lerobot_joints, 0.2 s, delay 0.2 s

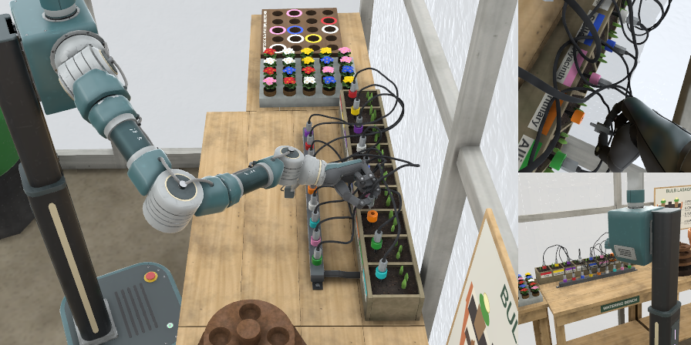R joints 24 68 -46 96 -18 -48 22, 589 -502 165, 38 -86 -33, 92 40 2, 2, tips 19 34 106, 18 58 108, 7 45 63, -10 43 55, -22 42 51. Torso joints 764. Base. Camera -40 -1353 1192, 28 69 -67, 92 -40 -3
{"j1.pos": 24.2, "j2.pos": 68.1, "j3.pos": -45.8, "j4.pos": 96.0, "j5.pos": -18.1, "j6.pos": -48.1, "j7.pos": 21.9, "grip.pos": 3, "thumb_x.pos": 18.8, "thumb_y.pos": 34.0, "thumb_z.pos": 105.7, "index_x.pos": 18.4, "index_y.pos": 58.1, "index_z.pos": 107.8, "middle_x.pos": 6.5, "middle_y.pos": 44.8, "middle_z.pos": 62.7, "ring_x.pos": -9.8, "ring_y.pos": 43.0, "ring_z.pos": 55.5, "little_x.pos": -21.7, "little_y.pos": 42.0, "little_z.pos": 50.8, "t1.pos": 763.5, "forward.pos": 0.0, "left.pos": 0.0, "turn_left.pos": 0.0}

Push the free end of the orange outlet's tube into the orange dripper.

{"j1.pos": 24.8, "j2.pos": 65.0, "j3.pos": -44.7, "j4.pos": 93.6, "j5.pos": -18.9, "j6.pos": -50.6, "j7.pos": 23.9, "grip.pos": 0, "thumb_x.pos": 19.1, "thumb_y.pos": 41.1, "thumb_z.pos": 101.6, "index_x.pos": 19.4, "index_y.pos": 49.8, "index_z.pos": 103.5, "middle_x.pos": 6.5, "middle_y.pos": 44.8, "middle_z.pos": 62.8, "ring_x.pos": -10.2, "ring_y.pos": 43.5, "ring_z.pos": 55.6, "little_x.pos": -21.3, "little_y.pos": 42.1, "little_z.pos": 50.9, "t1.pos": 763.6, "forward.pos": 0.0, "left.pos": 0.0, "turn_left.pos": 0.0}
